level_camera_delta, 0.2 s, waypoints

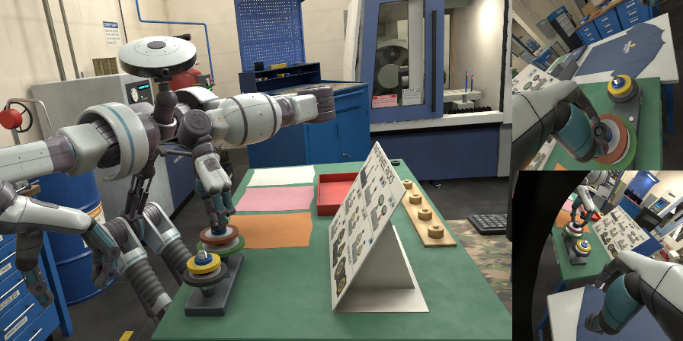R -328 320 581, 0 100 -1, 80 1 60, 58, tips 21 18 154, 30 97 155, 6 97 155. L -142 403 980, 0 100 0, -53 0 85, 22, tips 21 -26 153, 23 -82 155, 9 -55 92. Base. Camera 546, -3 28 96, 99 11 0

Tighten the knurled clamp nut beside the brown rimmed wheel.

R500500500500500500501t500500500i500500500m500500500 L500500500500500500482t501489499i501508498m500501496
